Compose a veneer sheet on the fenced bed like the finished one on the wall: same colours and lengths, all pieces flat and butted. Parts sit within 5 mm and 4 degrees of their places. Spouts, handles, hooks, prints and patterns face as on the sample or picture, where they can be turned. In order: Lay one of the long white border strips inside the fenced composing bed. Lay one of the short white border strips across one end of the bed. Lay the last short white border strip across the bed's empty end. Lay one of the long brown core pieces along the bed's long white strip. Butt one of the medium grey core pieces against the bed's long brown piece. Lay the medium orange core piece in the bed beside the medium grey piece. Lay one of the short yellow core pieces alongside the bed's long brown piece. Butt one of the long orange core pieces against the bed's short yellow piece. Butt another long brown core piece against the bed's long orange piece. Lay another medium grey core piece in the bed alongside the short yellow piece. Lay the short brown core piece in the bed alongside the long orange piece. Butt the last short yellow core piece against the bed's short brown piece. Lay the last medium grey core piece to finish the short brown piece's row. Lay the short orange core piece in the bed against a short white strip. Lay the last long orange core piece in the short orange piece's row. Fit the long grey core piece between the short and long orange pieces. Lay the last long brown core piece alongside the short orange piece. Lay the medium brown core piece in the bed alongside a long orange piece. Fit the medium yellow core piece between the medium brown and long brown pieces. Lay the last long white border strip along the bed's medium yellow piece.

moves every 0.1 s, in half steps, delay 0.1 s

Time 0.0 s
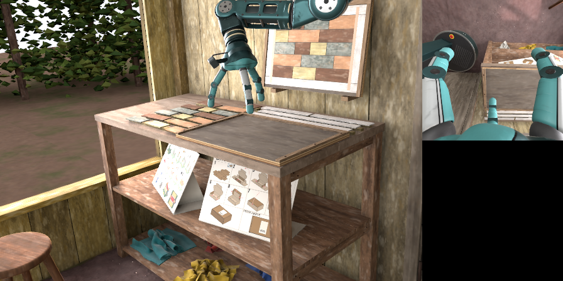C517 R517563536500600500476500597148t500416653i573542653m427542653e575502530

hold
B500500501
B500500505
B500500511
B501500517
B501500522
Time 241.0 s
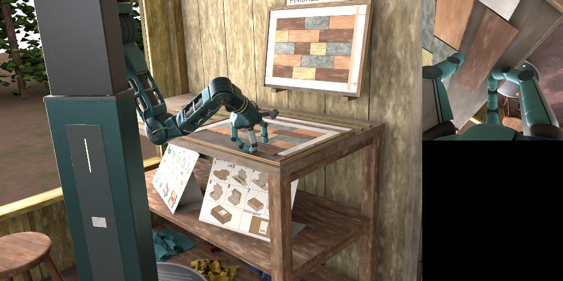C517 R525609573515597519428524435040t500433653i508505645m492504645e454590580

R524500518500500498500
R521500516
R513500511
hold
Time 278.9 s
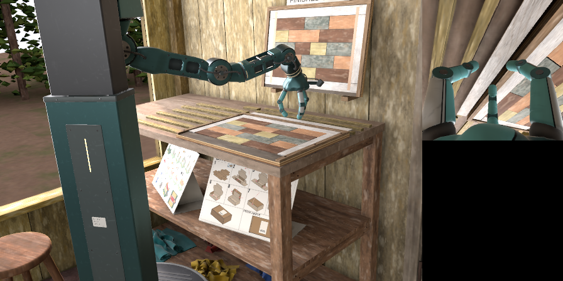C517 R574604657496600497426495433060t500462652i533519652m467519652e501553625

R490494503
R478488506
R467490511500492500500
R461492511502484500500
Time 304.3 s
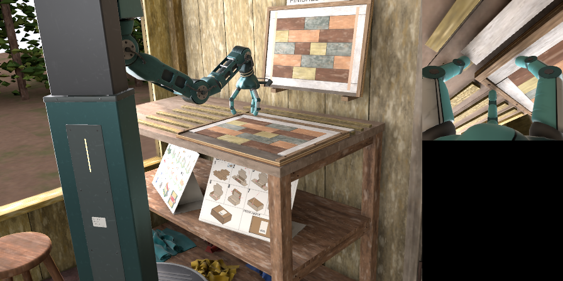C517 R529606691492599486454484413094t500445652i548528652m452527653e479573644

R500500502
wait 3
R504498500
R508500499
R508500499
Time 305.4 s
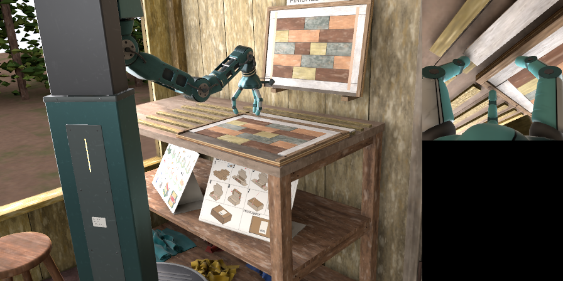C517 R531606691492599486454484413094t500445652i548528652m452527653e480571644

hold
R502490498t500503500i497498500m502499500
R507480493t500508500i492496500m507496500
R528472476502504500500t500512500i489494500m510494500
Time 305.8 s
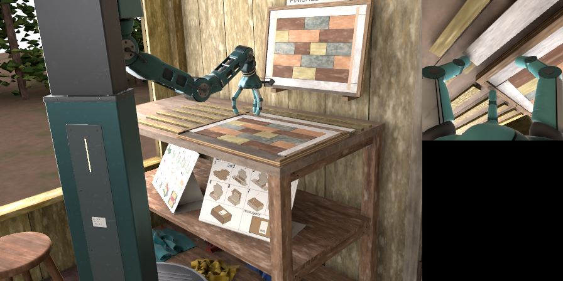C517 R531606691493599486454484413094t500445652i548527652m452527653e480571644

R549472458502508498500t500512500i490494500m510494500
R570484442504516498500t500501500i499499500m501499500
R583496433506522496500t500505499i493496499m507496499
R586504427508526495500t500502500i498499500m502499500
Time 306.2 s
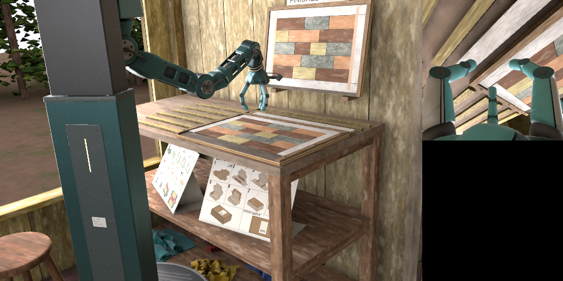C517 R540601683493599488449486415070t500457653i537522652m462522653e486567641

R586506427507526493500t500505500i496498500m505497500
R587506429505526494500i497498500m504498499
R587506431505524494500t500508498i490494498m511494497
R579510435506518496500t500502500i498499500m502499500
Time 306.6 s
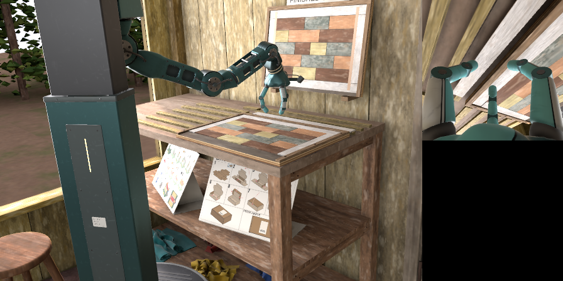C517 R559602668495600494433492426062t500461652i534520652m466520652e494563631

R568512444504512496500t500499501i502501501m498501501
R549508460t500497501
R528502476
R513500491
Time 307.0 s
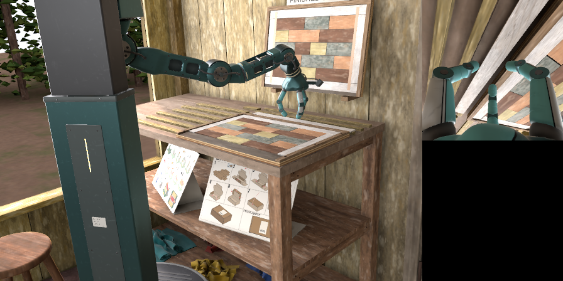C517 R574604657496600497426495433059t500462653i532519652m468518652e501553625

R506500496
hold
hold
hold
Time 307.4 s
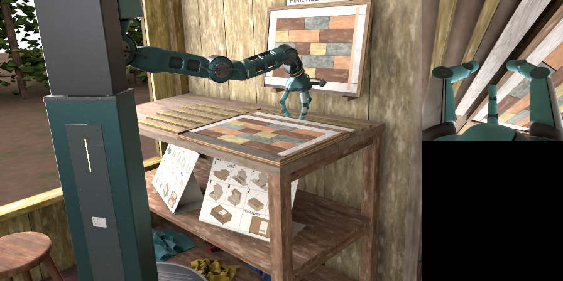C517 R576604655497600497426496433060t500462652i533519653m467519652e502551624

R498512502
R498522502
R498522500
R500514500
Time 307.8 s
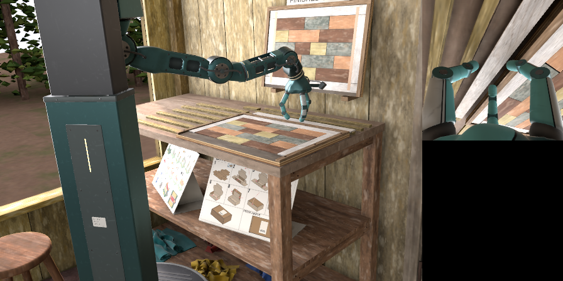C517 R575607655497600497426496433060t500462652i533519653m467519652e502552624

R502508504
R504504506
R502506504
R500512498
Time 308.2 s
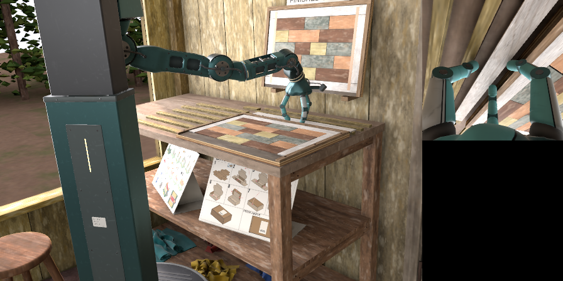C517 R576608656497600497426496433060t500462652i534519653m467519652e502550624

R498512498
hold
hold
R500500500
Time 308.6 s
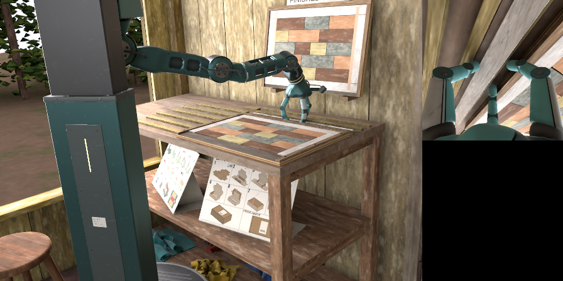C517 R576610656497600497426496433060t500463652i534519653m467519652e502551624

Rt500498501
hold
R500504500
Rt500497501
Rt500497500
Rt500496500
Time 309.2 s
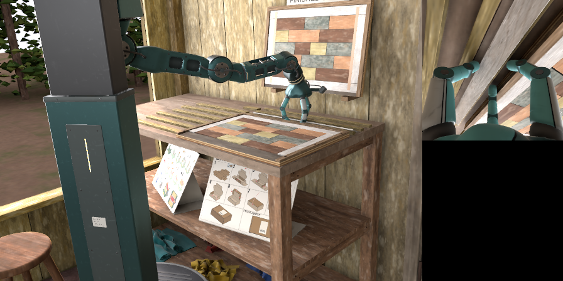C517 R576610655497600497426496433060t500463653i534519653m467519652e502551624

hold
R500502502
hold
Rt500502501
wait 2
Rt500501501
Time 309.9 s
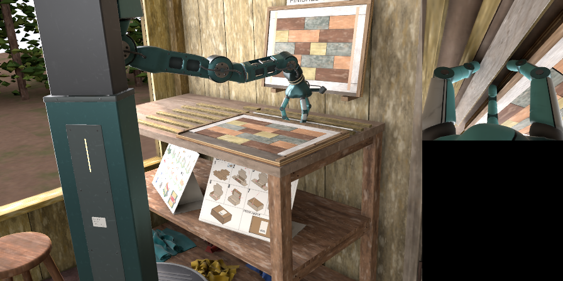C517 R576611656497600497426496433059t500465653i534519653m467519652e502551624

hold
Rt500501501
hold
hold
Rt500501501
Rt500502501
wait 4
R498502498
hold
hold
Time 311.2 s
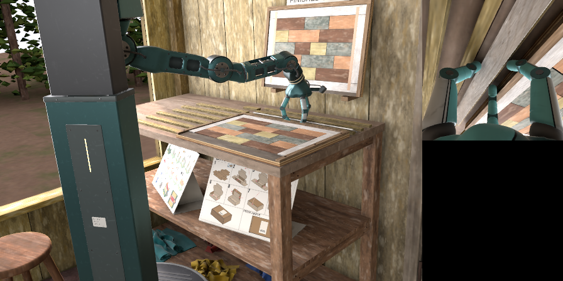C517 R576610656497600498426496433057t500467655i534519653m467519652e502551624

R498500498
R496500496
Rt500502500
hold
Rt500502501
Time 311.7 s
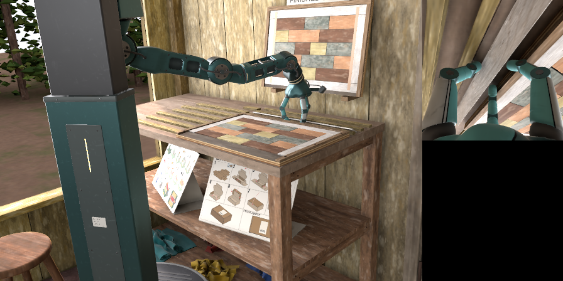C517 R575610655497600497426496433057t500467655i534519653m467519652e501552624

hold
hold
hold
Rt500512497
hold
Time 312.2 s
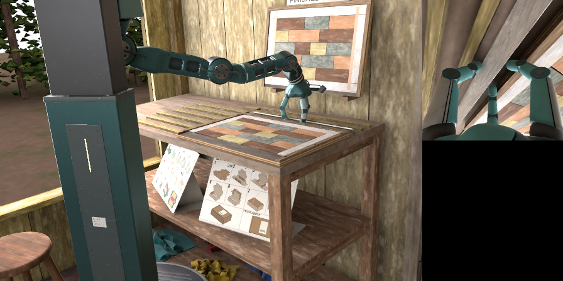C517 R575610655497600497426496433056t500468656i534519653m467519652e502552624

Rt500512496
Rt500511496
Rt500509496
Rt500507496
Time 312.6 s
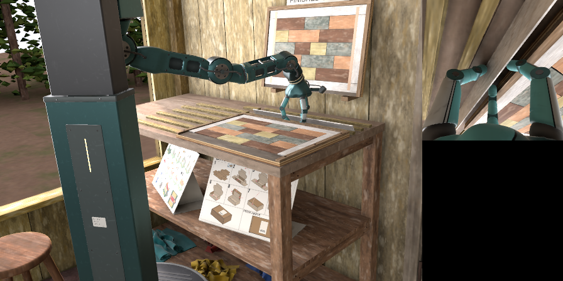C517 R575610655497600497426496433048t500480653i533519653m467519652e502552624

Rt500504497
Rt500501498
Rt500498499
Rt500496501
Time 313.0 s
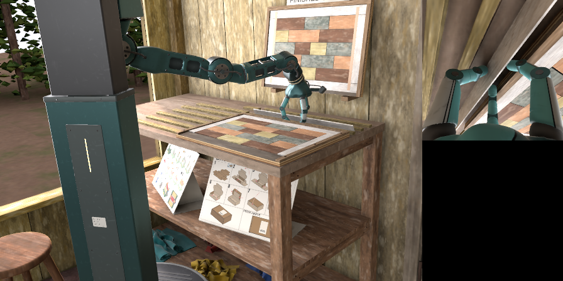C517 R575610655497600497426496433048t500480651i533519653m467519652e502552624

Rt500496502
Rt500498502
Rt500500501
Rt500502500
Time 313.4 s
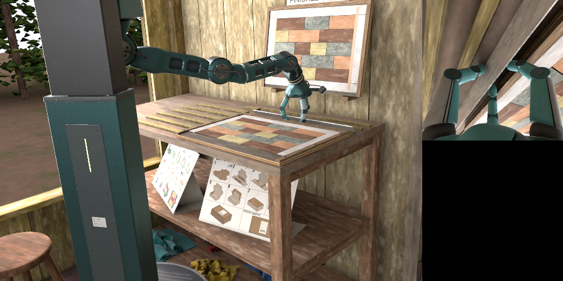C517 R575610655497600497426496433050t500477653i533519653m467519652e502552624

R500498498t500503500
Rt500504499
R498496498
R498494498t500501499
R498494498
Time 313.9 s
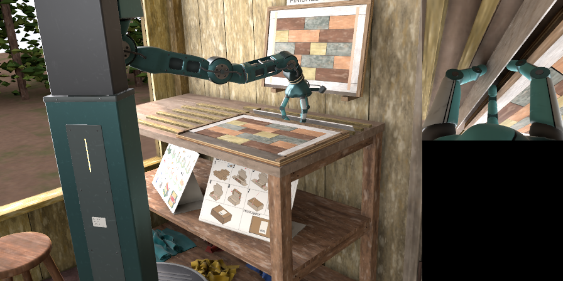C517 R575610655497600497426496433049t500479653i533519653m467519652e501552624

R498494498
R500494498
R500492498
R500492500
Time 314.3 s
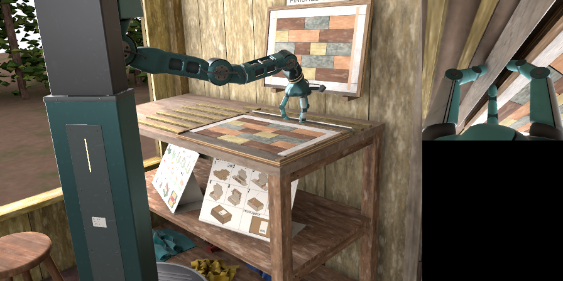C517 R575609655497600497426496433049t500478652i533519653m467519652e501553624

R500492500
R500492502
R500490502
R500488500
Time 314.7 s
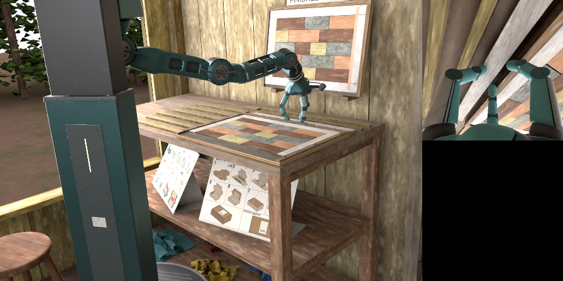C517 R575607655497600497426496433049t500479652i533519653m467519652e501553624

R500486500
R500488500
R500492500
hold
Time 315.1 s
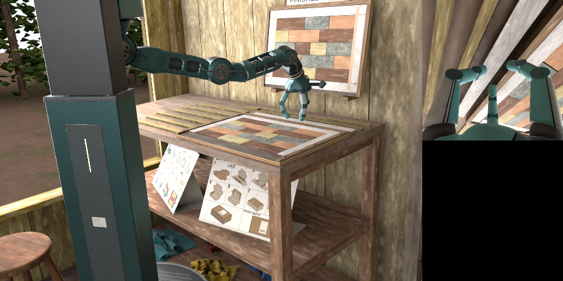C517 R575605655497600497426496433049t500479652i533519653m467519652e502552624

hold
hold
R500504500t500486500i497498500m502499500
R500508502t500483500i500500499m499500500
R500508502i501500500
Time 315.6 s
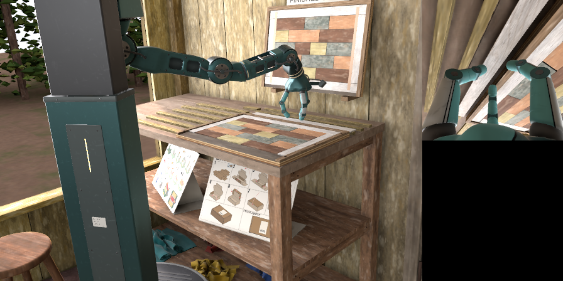C517 R575605655497600497426496433050t500476652i533519653m467519652e502552624

R500508500
R500506500
R500506500
hold
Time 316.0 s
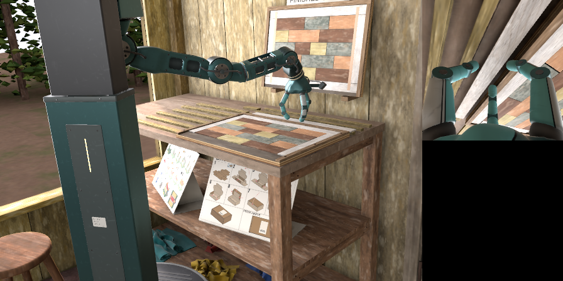C517 R575606655497600497426496433061t500462652i533519653m467519652e502552624

R498500500
hold
hold
R500506500
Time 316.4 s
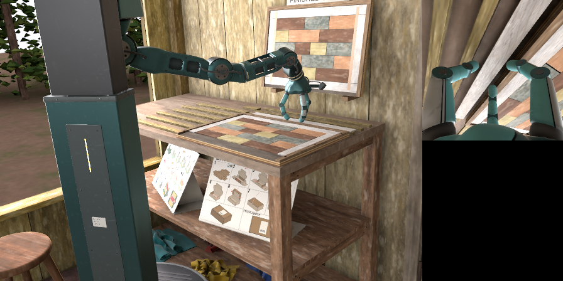C517 R575607655497600497426496433061t500462652i533519653m467519652e501552624

R502512500
R502512500
R500506500
R500504500
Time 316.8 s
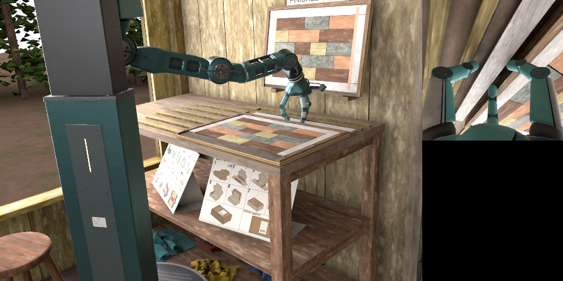C517 R575609655497600497426496433061t500462652i533519653m467519652e502552624

R500506500
R500506500
R500508500
hold
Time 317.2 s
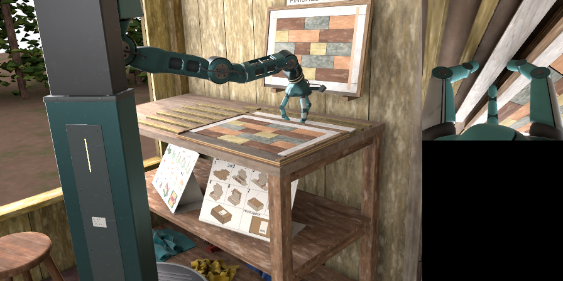C517 R575609655497600497426496433061t500462652i534519653m466519652e502552624

Ri499500500
hold
hold
R500500502m501500500
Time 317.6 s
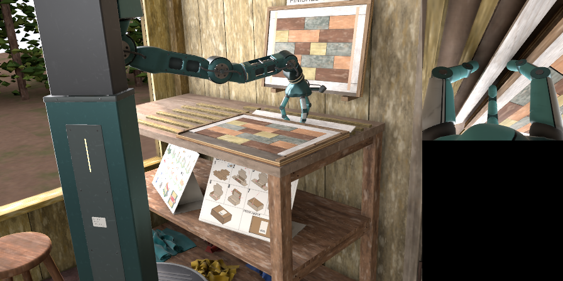C517 R575610655497600497426496433061t500462652i534519653m467519652e502552624

R500496502
hold
hold
R500502500
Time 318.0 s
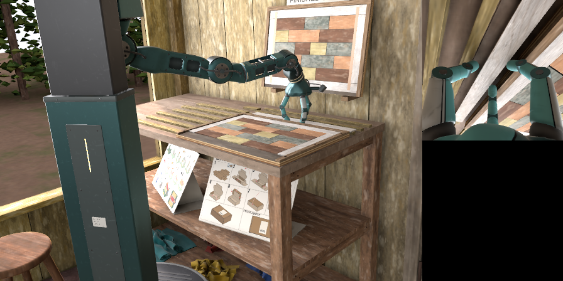C517 R576609655497600497426496433061t500462652i533519653m467519652e502552624

R500504500
R500504500
R500504500
hold
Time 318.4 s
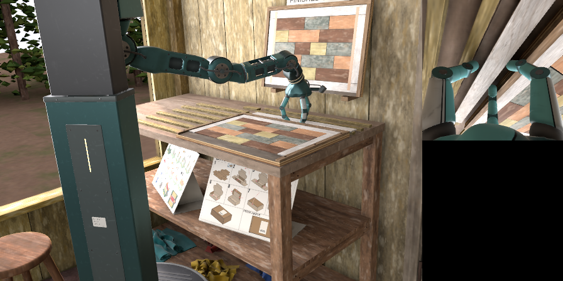C517 R575610655497600497426496433060t500462652i533519653m467519652e502552624

hold
hold
Rt500505500i495497500m505497500
Rt500510500i491495500m509495500
R498502500t500502500i496498499m504498499
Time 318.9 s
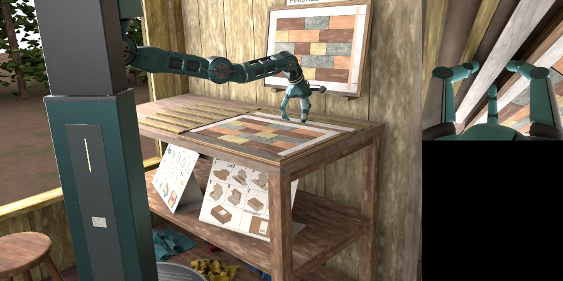C517 R575610655497600497426496433055t500464652i531518653m469518652e502552624

Rt500503499i495497498m505497498
Rt500505498i494497498m505497498
R500500500i495497499
Rt500506499i497498500m503498500
Rt500505499
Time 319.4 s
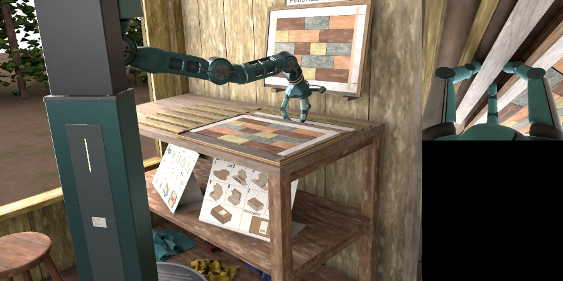C517 R575610655497600497426496433047t500466652i526515652m474515651e501552624

Ri497498499
Ri497497499m503497499
Ri497497499m502497499
Ri498497499m502497499
Ri498497499m502497499
R500494500i498497499m502497499
R500484500i498497499m502497499
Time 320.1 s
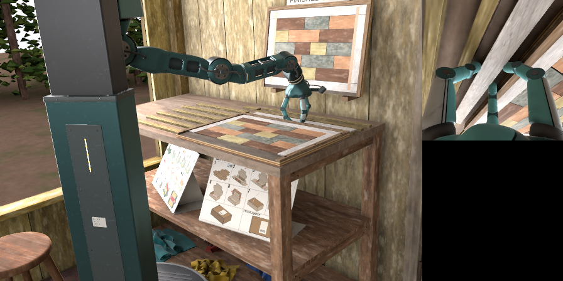C517 R575610655497600497426496433047t500467652i526515652m474515652e502552624

R498470498i498497499m502497499
R491460491i498497499m501497499
R483462485i498497499m501497499
R476470480i498497499m501497499
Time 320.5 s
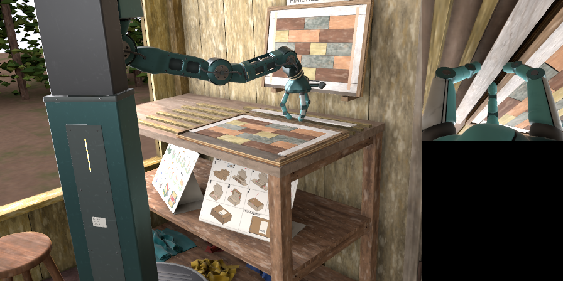C517 R575605655497600497426496433047t500466652i526515652m474515652e501554623

R479482484i499497500m501496500
Ri499496500m501496500
Ri499496500m501496500
R500500500i498496499m501496499
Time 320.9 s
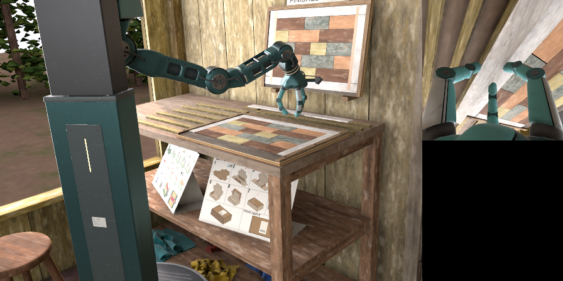C517 R571601651497600497426496433047t500467652i527515652m473515652e499560622

Ri498496499m501496499
R500500500i498496499m501496499
R500502500i499496499m501496499e500494500
Ri499496499m501496499e498486500
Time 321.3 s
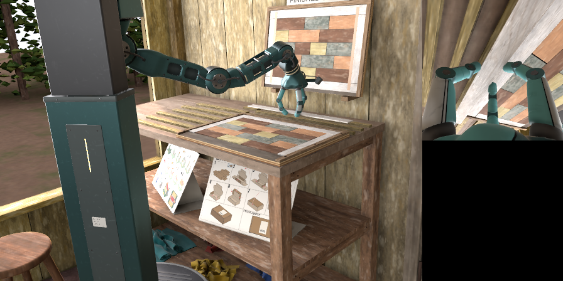C517 R571601651497600497426496433047t500466652i526515653m474515652e499560622

Ri499496499m501496499e496482498
Ri499496499m501496499e496480498
R498500500i499496499m501496500e496480498
R500498500i499496499m501497500e496480500
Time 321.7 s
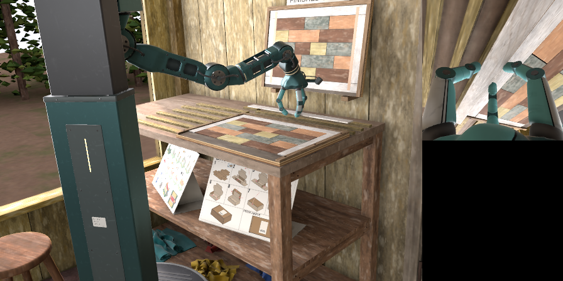C517 R571601651497600497426496433047t500466652i527515652m474515652e498556622

Ri499496499m501496499e498488500
Ri499496499m502496499
Ri499496499m502496499
Ri499496499m501496499
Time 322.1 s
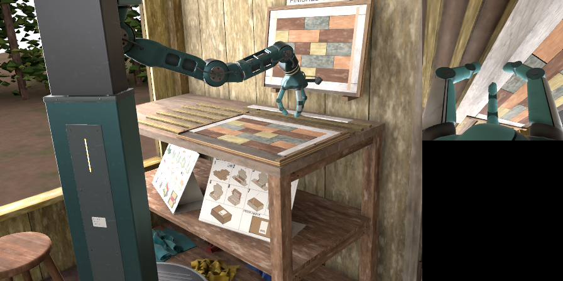C517 R571601651497600497426496433047t500466652i527515652m474515652e498554621

Ri499496499m501496499
Ri499496499m501496499
R496498498i499496499m501496499
R485498489i499496500m501496500
R470500474502500498500i499496500m501496500
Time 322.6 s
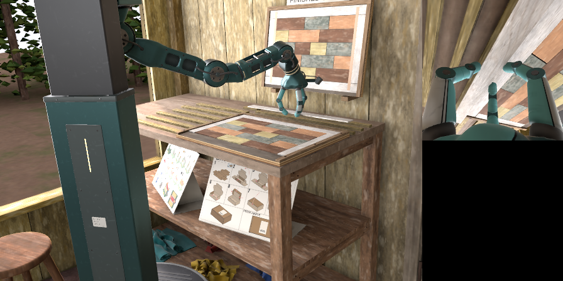C517 R571601651497600497426496433047t500466652i527515652m474515652e498554621

R448502456504500498500i499496499m501496499
R431502441506500496500i498496499m501496499
R420502434506500496500i498496499m501496499
R416502429504500496500i499496499m501496499
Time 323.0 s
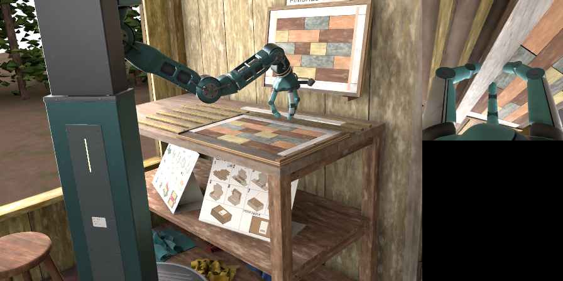C517 R561601643500600500426500433047t500466652i526515652m474515652e490569615

R414502429504500496500i499496499m501496499
R414504429506500496500i499496499m501496499
R416504429506500496500i499496499m501496499
R416504429506500496500i499496499m501496499
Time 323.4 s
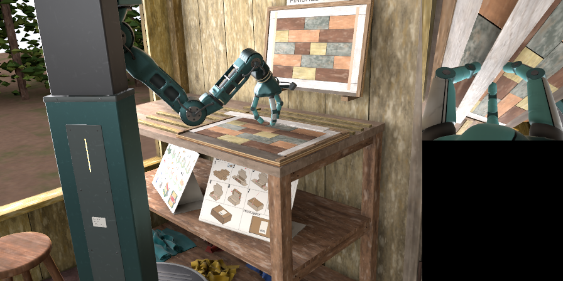C517 R544601628504600504426506433047t500467652i527515652m474515652e476585606

R416502429504500496500i499496500m501496500
R416502429504500496500i499496500m501496500
R416502429506500496500i499496499m501496499
R418504428506500498500i498496499m501496499
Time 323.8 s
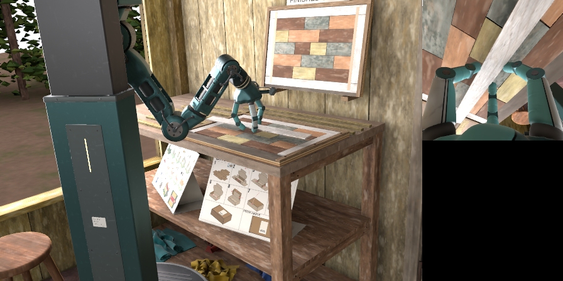C517 R526602613509599507426512433047t500467652i527515653m473515652e462594597

R420504430504500498500i499496499m501496499
R424508434504500498500i499496499m501496499
R435514445i499496499m501496499
R448518456i499496499m501496499
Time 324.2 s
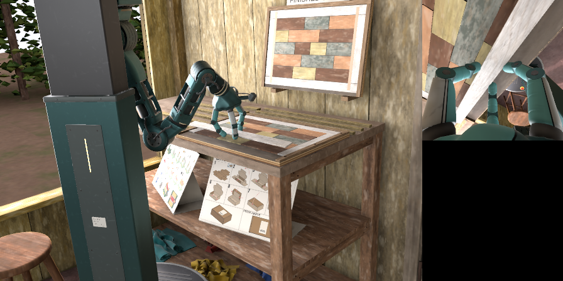C517 R509603598513599511427517434047t500467652i527515652m474515652e448599591

R468516473500500500500i499496499m501496499
R487512487i499496499m501496499
Ri499496499m501496499
R500504500i499496500m501496500
